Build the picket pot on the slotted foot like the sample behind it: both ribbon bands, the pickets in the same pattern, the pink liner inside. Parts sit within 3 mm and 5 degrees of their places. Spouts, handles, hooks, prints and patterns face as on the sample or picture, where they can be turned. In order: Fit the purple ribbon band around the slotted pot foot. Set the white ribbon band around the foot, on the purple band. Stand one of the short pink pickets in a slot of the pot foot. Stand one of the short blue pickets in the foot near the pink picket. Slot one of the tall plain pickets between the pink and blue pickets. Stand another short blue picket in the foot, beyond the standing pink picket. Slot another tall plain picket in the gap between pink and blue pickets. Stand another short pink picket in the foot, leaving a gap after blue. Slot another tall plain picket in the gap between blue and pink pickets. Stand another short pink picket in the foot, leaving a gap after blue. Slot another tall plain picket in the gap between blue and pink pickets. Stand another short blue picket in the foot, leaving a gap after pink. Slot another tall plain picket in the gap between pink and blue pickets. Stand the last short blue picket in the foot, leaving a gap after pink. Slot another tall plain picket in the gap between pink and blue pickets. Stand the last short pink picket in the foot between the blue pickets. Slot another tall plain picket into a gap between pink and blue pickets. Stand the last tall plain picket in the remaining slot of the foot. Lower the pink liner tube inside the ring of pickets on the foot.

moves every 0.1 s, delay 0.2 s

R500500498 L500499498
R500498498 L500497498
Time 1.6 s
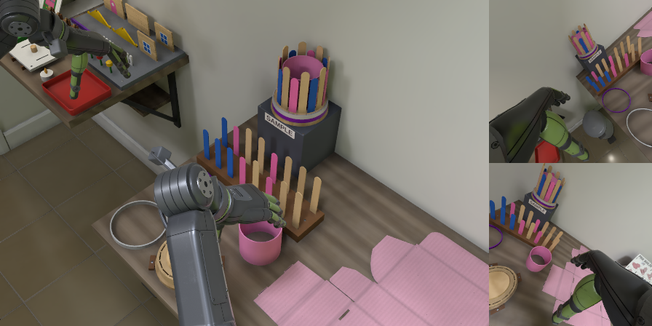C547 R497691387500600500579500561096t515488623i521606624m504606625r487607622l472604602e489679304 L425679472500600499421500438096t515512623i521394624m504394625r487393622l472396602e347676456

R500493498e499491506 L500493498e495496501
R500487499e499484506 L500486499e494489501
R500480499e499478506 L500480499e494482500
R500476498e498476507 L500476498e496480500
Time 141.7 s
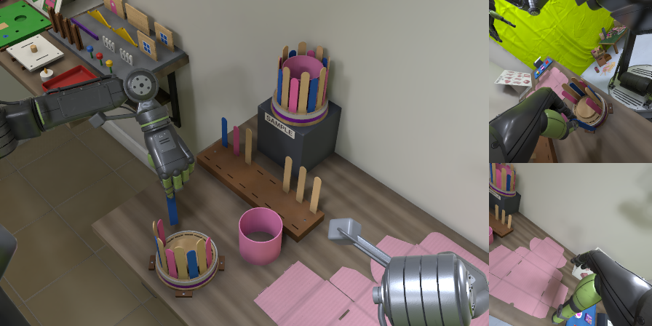C547 R554654329500600500571500571096t515488623i521606624m504606625r487607622l472604602e539649249 L460717430504600492450509586000t515462624i517450625m506455563r490457556l478458551e382674429

L499501499
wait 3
L502502494
L504503488
L504503486
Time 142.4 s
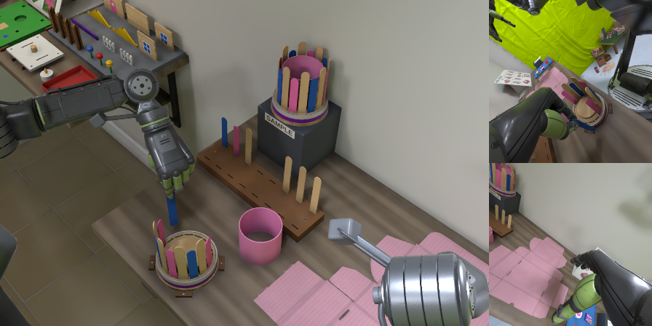C547 R554654329500600500571500571096t515488623i521606624m504606625r487607622l472604602e539649249 L461717429504600492450509586000t515462624i517450625m506455563r490457556l478458551e382674429

L503503489
L503503492
L502503494
hold
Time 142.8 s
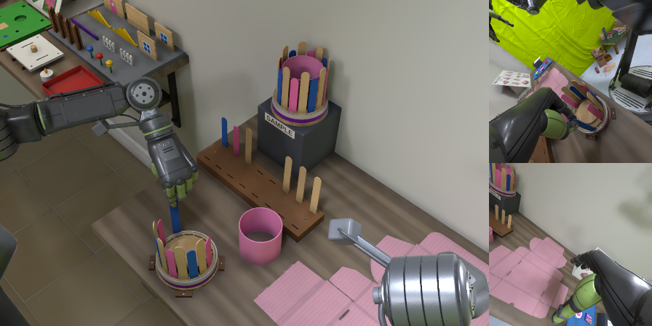C547 R554654329500600500571500571096t515488623i521606624m504606625r487607622l472604602e539649249 L463718425504600492450509586000t515462624i517450625m506455563r490457556l478458551e382675428

hold
Lt503488496i500505498
hold
hold
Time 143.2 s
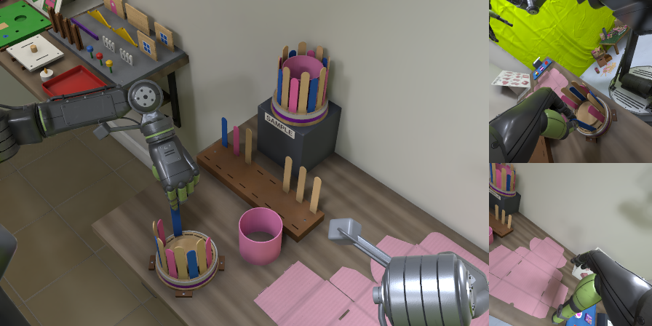C547 R554654329500600500571500571096t515488623i521606624m504606625r487607622l472604602e539649249 L463719424504600492450509586000t515462624i517450625m506455563r490457556l478458551e382676428

hold
hold
L500503500
L502505499
L501505499
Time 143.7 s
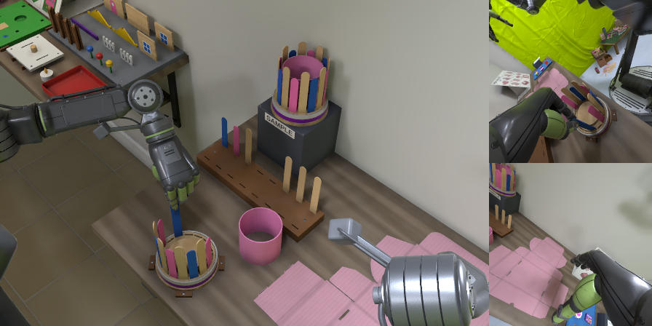C547 R554654329500600500571500571096t515488623i521606624m504606625r487607622l472604602e539649249 L463719424504600492450509586000t516462624i517450625m506455563r490457556l478458551e382676428

L500502499
hold
hold
L498506498502500499500
L498510497503500499500
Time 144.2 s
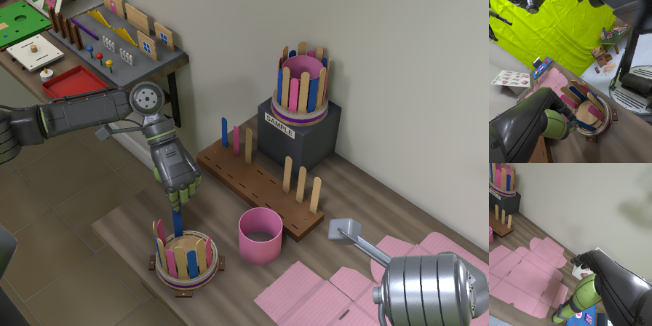C547 R554654329500600500571500571096t515488623i521606624m504606625r487607622l472604602e539649249 L464720424504600492450509586000t516462624i517450625m506455563r490457556l478458551e383676428

L498512497
L498513499e499501500
L499512500
L499509500
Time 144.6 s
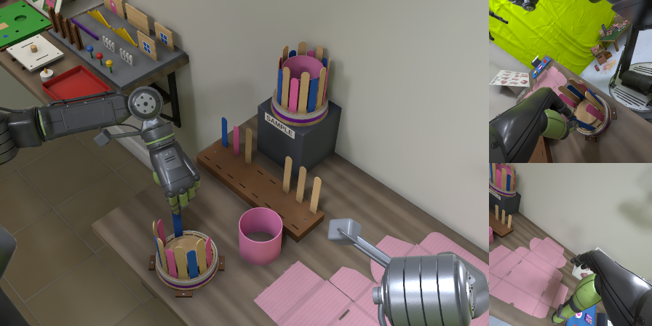C547 R554654329500600500571500571096t515488623i521606624m504606625r487607622l472604602e539649249 L463723423505600495450507586000t516462624i517450625m506455563r490457556l478458551e382677428

hold
hold
hold
Lt501494498i500503499
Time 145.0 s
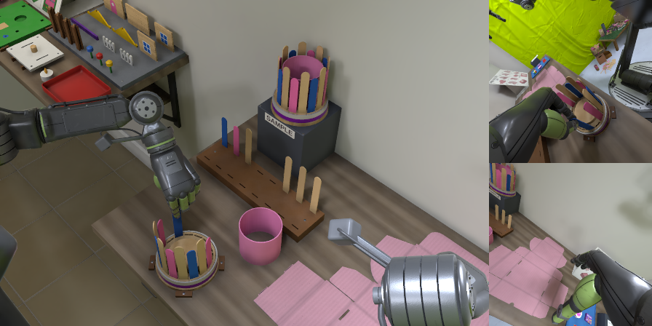C547 R554654329500600500571500571096t515488623i521606624m504606625r487607622l472604602e539649249 L464724423505600495450507586000t516462624i517450625m506455563r490457556l478458551e382677428

Lt499500500i500499500
Lt500502500i500498501
Lt500504500i499496501
L499501500t501509499i498486501m500501503r500501502l500501501
Lt500512499i497482499m500502506r500502506l500500503
Lt500506500i499488499m500502508r500501504l500501504
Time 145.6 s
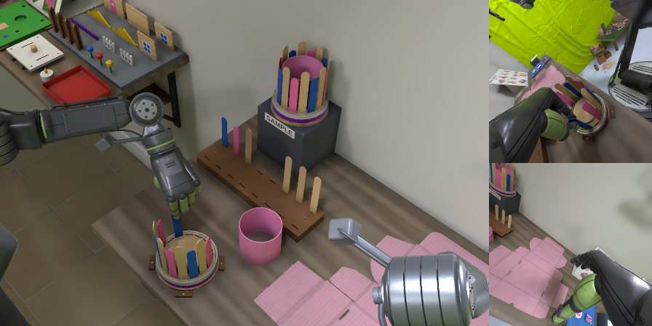C547 R554654329500600500571500571096t515488623i521606624m504606625r487607622l472604602e539649249 L463725423504600495450507586000t515466624i517449626m506455563r490457556l478458551e382677428

Lt500498500i500496499m500502504r500503504
Lm500501503r500501504l501503504
Lt500496500i500502500m500500502r500502503l501502503
L499494499m500499503r500500502l501501503
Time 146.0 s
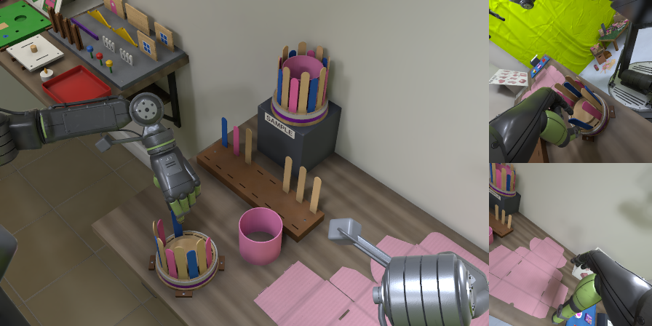C547 R554654329500600500571500571096t515488623i521606624m504606625r487607622l472604602e539649249 L463725423504600495450507586011t515472624i515435625m506457570r490459562l478459555e382677428

L499483499r500500502
L503475506500493500500
L511473517500482500500i500501500m500499501l500500501
L520479529499470500500
